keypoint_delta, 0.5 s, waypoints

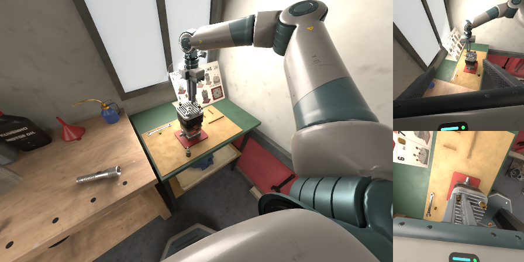R -23 392 598, 0 100 0, 67 0 -75, 12. L -363 -7 230, 45 52 72, 85 1 -53, 128. Base. Head -24 47. Camera 644, 0 73 68, 100 0 0

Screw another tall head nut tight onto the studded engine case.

R500500500505500496496500504 L500500500 B500500500
